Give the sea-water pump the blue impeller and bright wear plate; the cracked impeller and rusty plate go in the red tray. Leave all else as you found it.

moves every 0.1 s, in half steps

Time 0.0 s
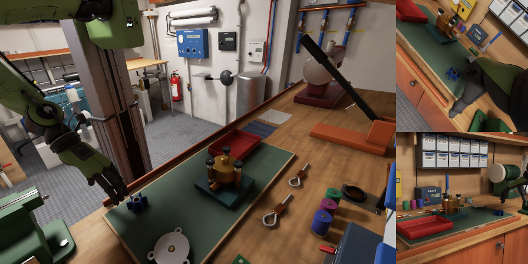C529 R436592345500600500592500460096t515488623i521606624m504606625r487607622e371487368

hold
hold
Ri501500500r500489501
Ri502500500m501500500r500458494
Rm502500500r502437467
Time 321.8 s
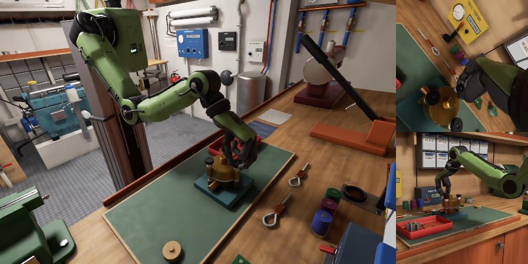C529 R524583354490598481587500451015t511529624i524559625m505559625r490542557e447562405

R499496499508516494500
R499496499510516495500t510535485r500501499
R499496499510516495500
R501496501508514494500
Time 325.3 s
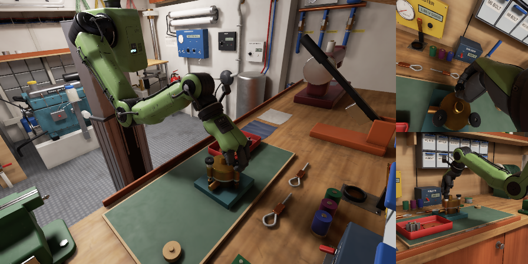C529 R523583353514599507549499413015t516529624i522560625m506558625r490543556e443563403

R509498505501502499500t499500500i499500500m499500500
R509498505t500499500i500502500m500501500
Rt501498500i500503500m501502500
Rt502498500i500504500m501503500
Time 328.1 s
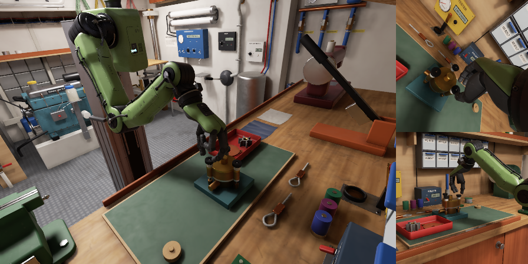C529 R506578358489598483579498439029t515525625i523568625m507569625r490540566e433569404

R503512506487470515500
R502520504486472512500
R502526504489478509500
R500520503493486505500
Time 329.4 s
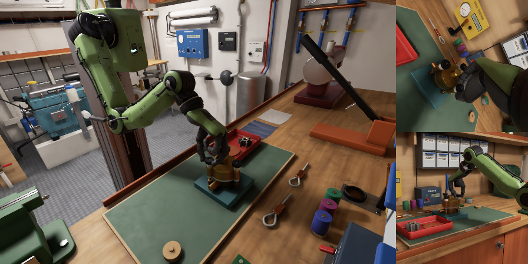C529 R506582358486595471590500456020t515526624i524560626m507562626r490540566e432572406

Ri500500499m500494499
Rt500502500i500498499m500498499
Rt500507499i499496499m499497499r500500499
Rt501509498i499494499m499496498r500500497
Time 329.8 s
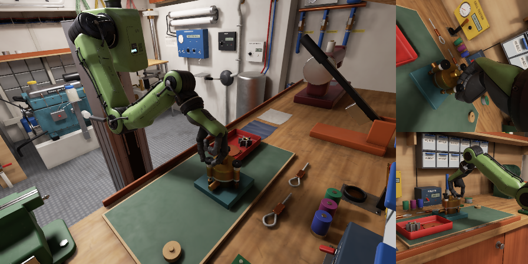C529 R506582358486595471590500456018t515526624i524560626m506560626r490540565e432571406

hold
Rt500508498i499494498m500495498r500500497
Rr500500497
Rr500500497
hold
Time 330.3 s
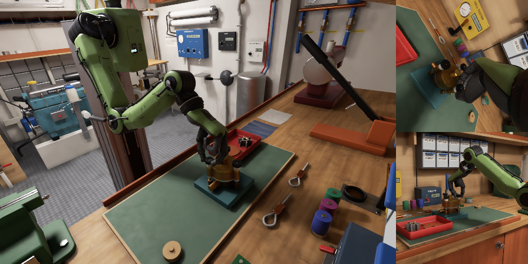C529 R506583358486595471590500456018t515527624i524559626m506560626r490540560e432572406

Rt501515496i499491497m500493497r500501498
Rt502523493i498487495m499489495r500501498
R500498500506508497500t502525492i497486495m499488494r500501498
R500498497515524492500m499487494r500501498
R498498496521536486500i497486495
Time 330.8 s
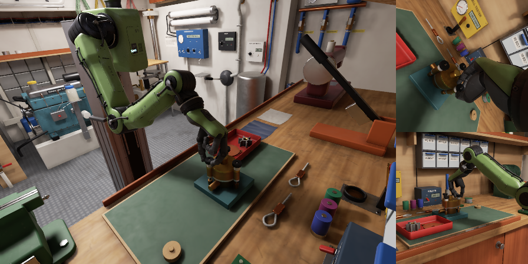C529 R506583358486596474588500452016t515528624i524558626m506559625r490541558e432571406

R497498494522542485500t503525492m500488495r500501499
R497498494520542483500r500501499
R496498496519542482500
R496498496516542479500
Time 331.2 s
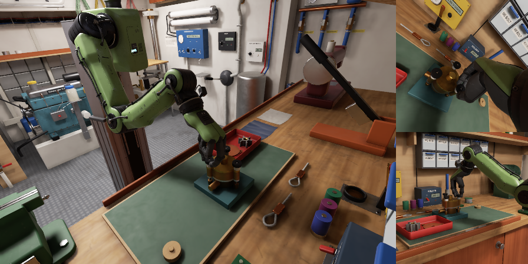C529 R506582358492599492570500428015t512528624i524557625m507559625r490543556e433570404

R496498496516542479500t508528489i497486494m499486493
R494498497515540478500t508527491i497487495m499487494
R494500497513538477500t508525491m499488494
R496500499509530481500m499488495
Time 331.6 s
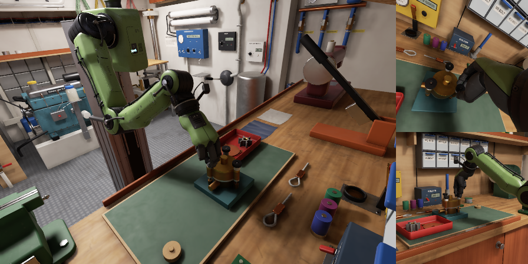C529 R505582358508600504546500411015t513528624i524557626m507559625r490543556e430570403

R497500500504516490500t507527490
Rt506530488i497484493m499487494
R501498501500500500500t507533486i497482492m499485493
Rt507534485i497481491m499484492
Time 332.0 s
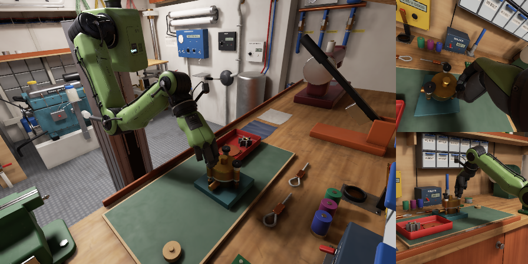C529 R505582358515599506537500407014t514529624i524558626m507559625r490543556e429571403

Rt503518495i498490497m499492497
Rt499500500i498500500m499500500
Rt499499500i498502500m499502500
R501500501t500498500i498503500m500502500
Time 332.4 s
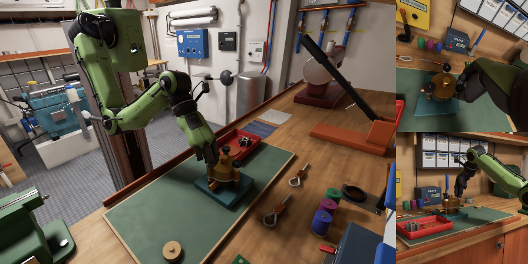C529 R505582358515599506537500407018t513526624i525559626m507560625r490543556e429571403

Rt501497500i499504500m500503500
Rt501495500i500511500m500508500r500499502
Rt501497500i500508500m499508500r500499505
Rt501501500i500505499m499505500r500499505
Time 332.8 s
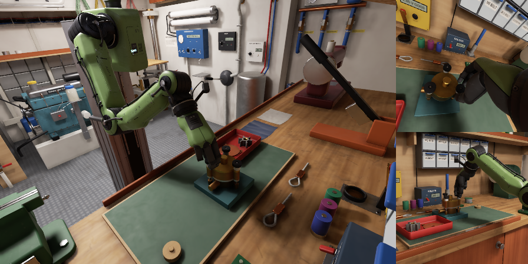C529 R505582358515599506537500407029t514523624i524567626m507566625r490542557e429571403

Rt501503500m500501500r500499506
Rr500499505
R501500501497490506500r500499504
R503500503491472519500i500499500
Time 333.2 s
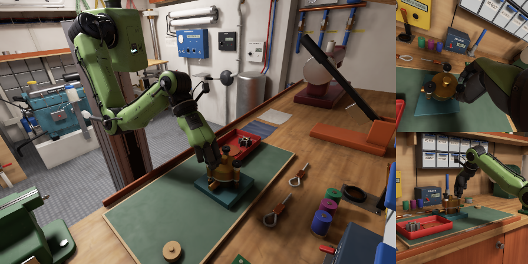C529 R505582358513599505539500408029t515525624i524569625m507569625r490541565e429571403

R504498501484458526500
R506498503483452528500
R506500505479448527500
R505500507477446525500
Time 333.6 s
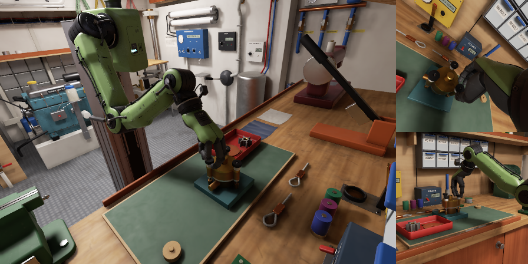C529 R506582358494600494567500426028t515525624i524568625m507569625r490540566e432570404

R502502507474448522500
R502502507473448518500
R502502507478460515500
R502500504489480506500
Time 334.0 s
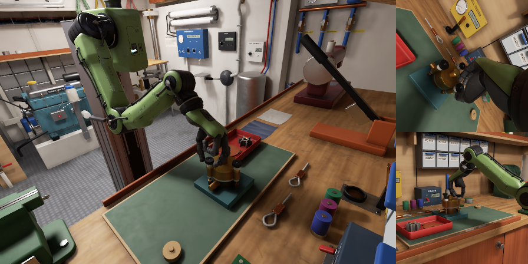C529 R505582358486595472589500454028t515525624i524568625m507569625r490540566e432571406

hold
R500500500500500500500
R500500500
Rt500505500i500496500m500495500
hold
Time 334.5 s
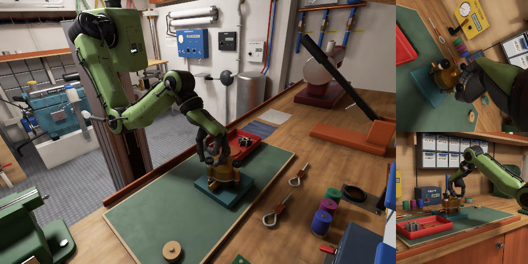C529 R505582358486595471590500456026t515526624i524567625m507567625r490540566e432572406

Rt500505500i500496500m500495500
Rt500499500i500496500m500495500
Ri500496500m500495500
Ri500496500m500495500
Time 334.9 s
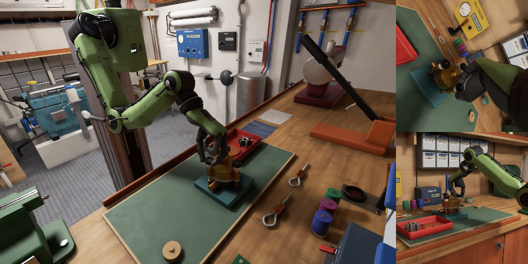C529 R506582358486595471590500456020t515526625i524562625m507561625r490540566e432572406

Rt500509498i499498499m499498499
Rt502523493i498493497m499493496r500500498
Rt504534487i498487495m499487493r500500497
Ri498486495r500500497
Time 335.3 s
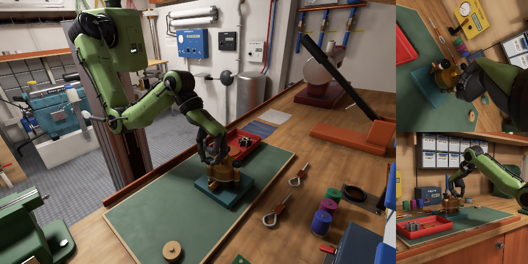C529 R505583358486595471590500456015t515530624i524561625m506560625r490540564e432572406

R501498499506508497500t502524491i498489496m500490495r500500497
R503498497514524491500t502527489i498488495m500488494r500500497
R503498494521536486500t503530488i497486495m499487494r500500497
R501498496522542485500t505533485i497485494m499485492r500500497
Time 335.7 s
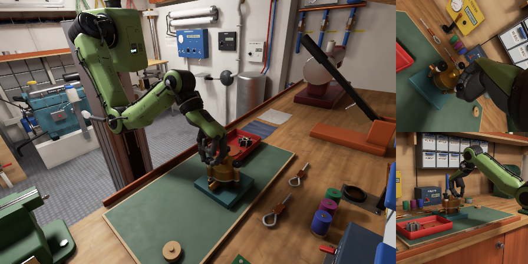C529 R505583358487597481582500443015t513530624i524560624m506560625r490540560e432571405

R500496494520542483500r500501497
R498498493520544481500
R497498494517544478500m498485493r500501498
R496498496516542477500t509534485i498487495r500501499
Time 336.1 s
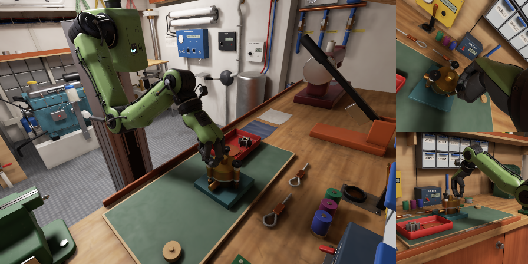C529 R505583358498600498561500421015t511530624i523559624m507560624r490542557e432570404

R496498496515540478500
R496498496513538477500r500501499
R498498496509530481500
R500498497505516488500
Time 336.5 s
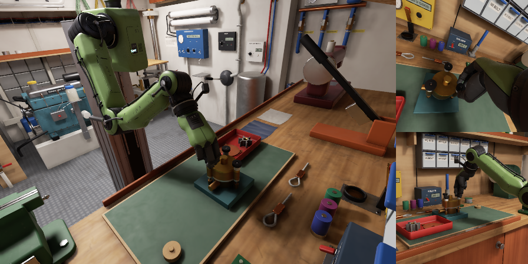C529 R505583358513599505539500408014t512531623i524559625m505560624r490543556e429571403

hold
Rt510533486i497486494
hold
R500500500
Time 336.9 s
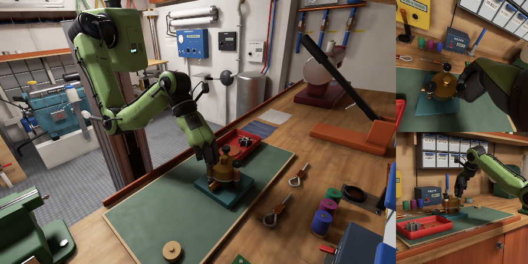C529 R505583358515599506536500407014t512530624i524559625m505560624r490543556e429571403

hold
Rt511533486i497485494
hold
hold
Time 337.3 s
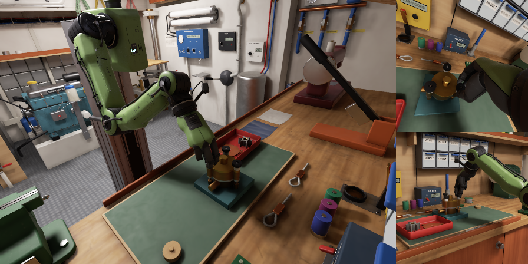C529 R505583358515599506537500407014t514531624i524560625m505559624r490543556e428571403

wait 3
Rt506524491i498489495m500490496
Rt502507498i499497499m500497499
Rt500499500i500501500m500501500
Rt500498500i500502500m500502500
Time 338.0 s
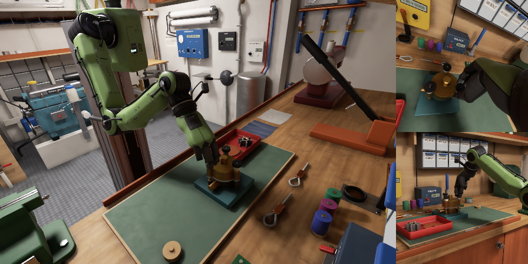C529 R505582358515599506537500407018t513528624i524561625m505561624r490543556e428571403

Rt501498500i500503500m500503500
Rt501497500i500505500m500504500r500500501
Rt501496500i500505500m500506500r500498505
Rt501498500m501504501r500499505
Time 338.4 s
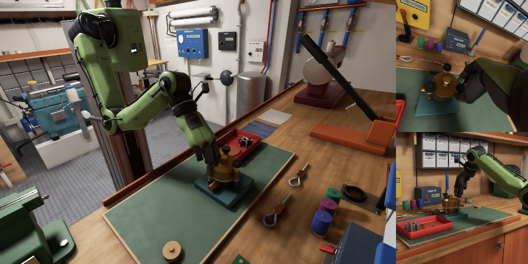C529 R505583358515599506536500407027t514524624i524567625m505566624r490541559e428571403

R500500500499496504500t501500500i500502500m501503501r500499505
R503498500494480513500r500499505
R506498500487462523500r500499505
R506498503483452528500
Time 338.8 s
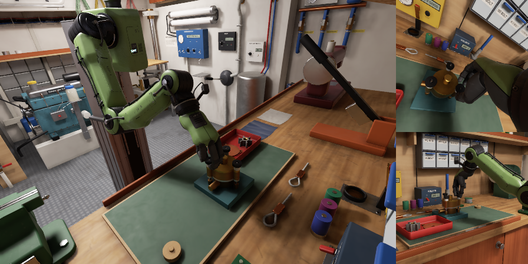C529 R505582358506600502549499413028t515525624i524568625m506568625r490540565e430570403

R506500505480450528500
R505500507479448527500
R503500506476446524500
R503500506473448521500
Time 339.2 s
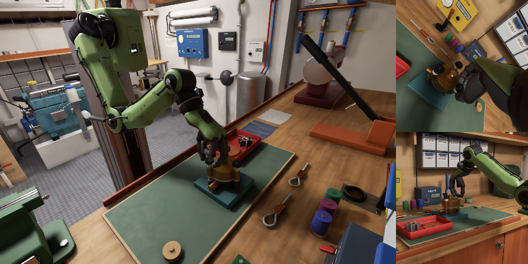C529 R505582358488598482581500441028t515525624i524568625m506568625r490540566e433570404

R502502507474454517500
R502502507483472509500
hold
hold
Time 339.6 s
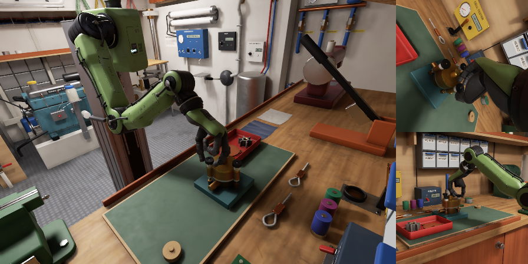C529 R506583358486595471590500456028t515525624i524568625m506568625r490540566e431572406

hold
Rt500504500i500496500m500495500
hold
R500498500t500504500i499496500m500495500
Rt500499500i499496500m500495500
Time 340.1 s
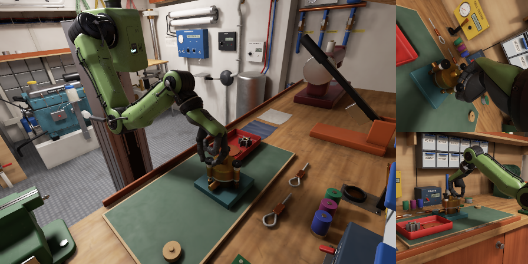C529 R505582358486595471590500456021t515527624i524564625m506563625r490540566e432572406

Rt500498500i500496500m500495500
Ri500496500m500495500
Rt501508498i500498499m500497498
Rt502522494i498493497m499492495r500500497
Rt503531489i498488495m499487493
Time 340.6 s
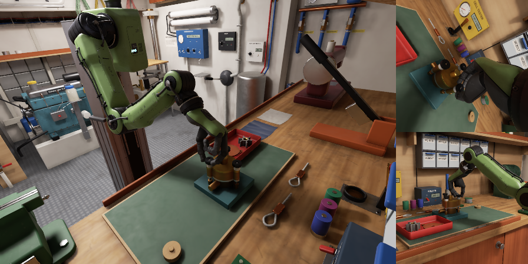C529 R506582358486595471590500456018t515527624i524561625m506559625r490540566e432572406

Ri498487495r500500497
R501498499506510497500t503529489i498486495m500486493r500500497
R503498497515526492500
R501498496521536486500r500500497
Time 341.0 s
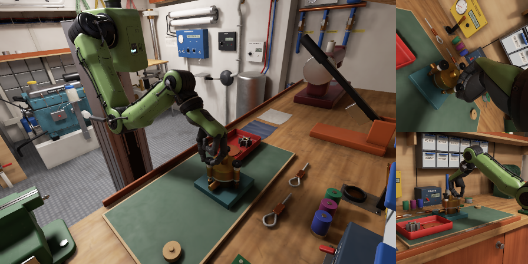C529 R506582358486596477586500448015t514529624i524560624m507559625r490541561e432571406

R500498494522542485500t504531487m498485493r500500497
R498498496520544483500t506533486i497486495
R497498494519544482500t508533486m499484492r500501498
R497498494516542479500r500501498
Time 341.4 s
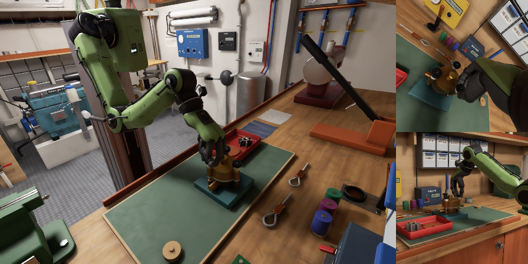C529 R506582358494600495566500425014t510530624i524558625m506559625r490541558e433570404

R496498496515542478500t511533486i497487494
R494500497513540477500r500501499
R494500497513538477500
R496500499510528483500t513534485r499501499
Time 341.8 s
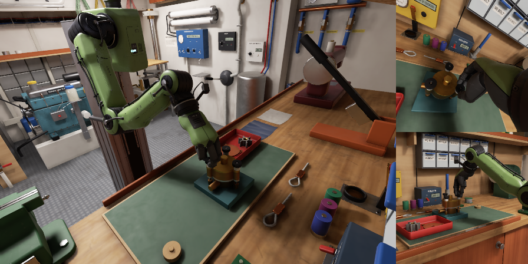C529 R505582358511599504542499409014t509530624i523558624m508560625r490542556e430570403

R499500499505514491500
R500500500t515533485m497482491
hold
Rt515532487
Rt507516496i499494498m497491497
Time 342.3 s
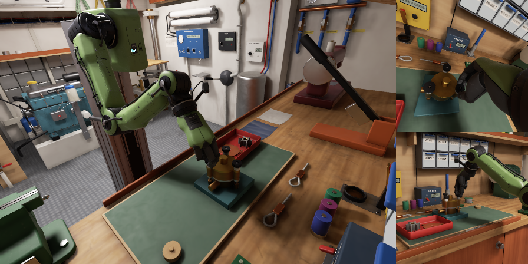C529 R505582358515599506537500407015t510529624i523558624m510560624r489543555e429571403

Rt499500500i500501500m499500500
Rt499499500i500502500m500502500
Rt500498500i500503500m500503500
Rt501497500i500504500m500503500
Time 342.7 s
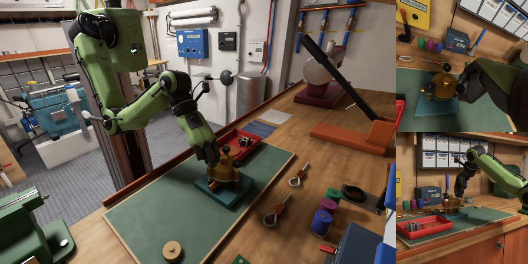C529 R505582358515599506537500407020t508527624i524561625m509563625r489543555e429571403

Rt503496500i500506500m499506500r500499503
Rt505498500m499505500r500499505
Rt505500500i500504500m498503500r500499506
R501500501496488507500i500502501r501499506
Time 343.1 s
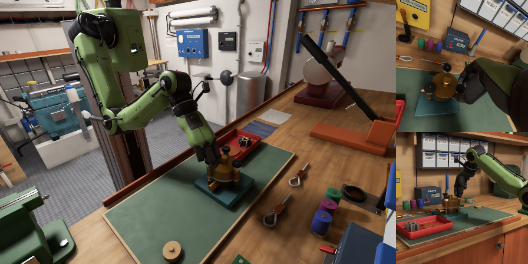C529 R505582358514599506537500407028t513524624i524567625m507568625r489541561e429571403

R503500500491470519500r501499505
R504500501484456526500
R506500505482450529500
R505500507479448527500t501501501r500500501
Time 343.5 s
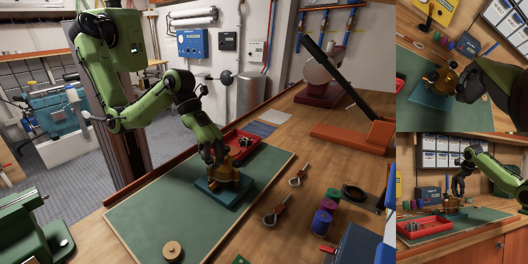C529 R505582358495600496564500423028t514525624i524568626m507568625r490541565e432570403

R505500507477448525500
R503500506474448522500
R502500507473448518500
R502502507479462514500
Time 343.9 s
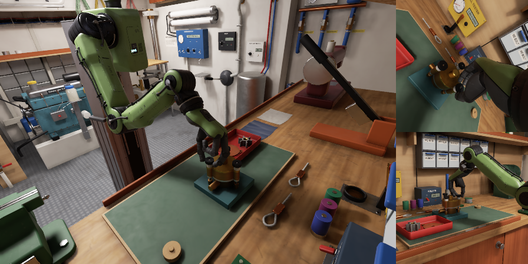C529 R505582358486595473588500452028t515525625i524568626m507568625r490541566e432571405

R502500504489482506500
R501500501
R500500500500500500500
Rt500502500i500499500
Rt500506500i500495500m499496501
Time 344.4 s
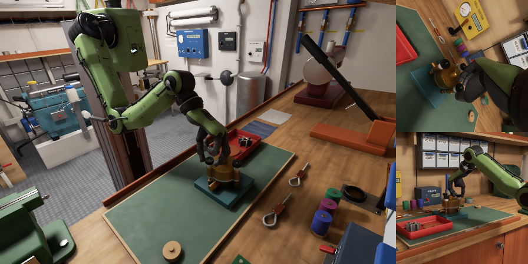C529 R506582358486594471590500456027t515526625i524568626m507568625r490541566e432571406

Rt500506500i500495500
Rt500501499i500494500m500495500
Rt500500499i500494500m500494499
Ri500499500m500494500
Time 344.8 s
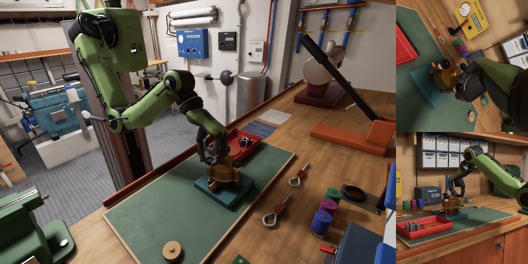C529 R505582358486595471590500456020t515527625i524562626m506562625r490541566e432571406

Rm500495500
Rt501510498i499494498m500498498
Rt502523493i498488496m500492495r500500497
Rt503528490i498485495m499489494
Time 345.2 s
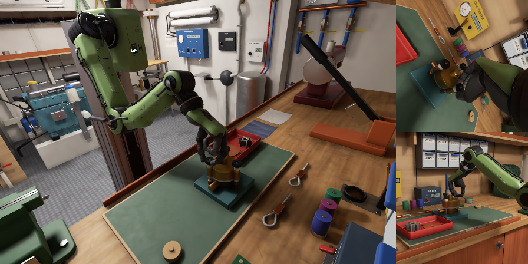C529 R505582358486595471590500456017t515528624i524560625m506560625r490541564e432571406

Rt503526491r500500497
R501500501501504499500r500500497
R503500503506510497500
R503500503508514497500t504528490i496485494m500490495r500500497
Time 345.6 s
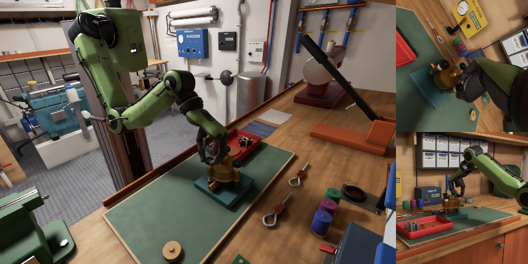C529 R506582358486596474588500452015t514528624i525559625m505558624r490541561e432571406

R501500501510514495500t505531488i496484494m500488494r500500497
R501498501508514494500t506534485i496482493m500486493
R500498500508514494500t507536484i497481492r500501498
R501500499508514494500
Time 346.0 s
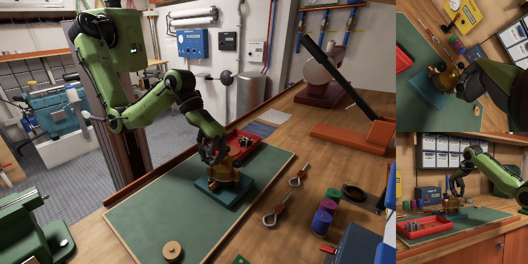C529 R505582358488597481582499443014t514529624i525558625m506559625r490541557e432571405

R501500499510516495500m499485492r500501498
R503500500510516495500
R503500500508514494500
R503498500507514493500m500486493r499501500
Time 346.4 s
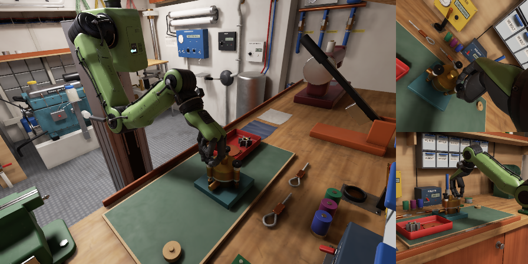C529 R505583358490599488575500434013t512529624i526557625m505558624r490542556e433570405

R501498499507516493500
R501498499508516494500
R503498500507516493500t510535484
R503498500505512494500
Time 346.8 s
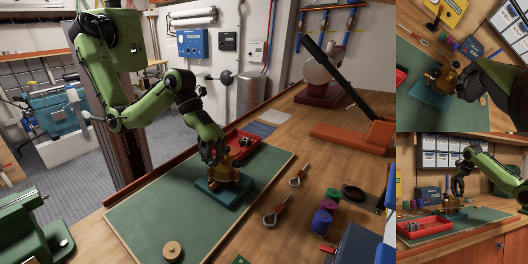C529 R505583358494600494568500426013t511530624i526557625m506559624r489543556e433570404

R501498501
Rt512535484i494483492
hold
hold
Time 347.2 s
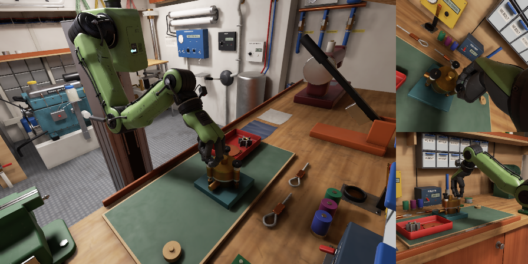C529 R505583358494600494567500426013t511530624i526557625m506559624r489543556e433570404

R504498501503506497500t513535484i494482492
R504498501505512494500
R503498500507516493500
R503500500505516491500t514536484
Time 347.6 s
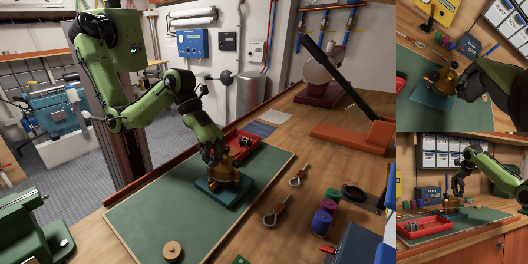C529 R506582358498600498561500421014t511529624i523558625m506559624r489543556e433570404

R500500500505516491500
R500498500505516491500
R501500499505516491500
R501500499505516491500t515536484
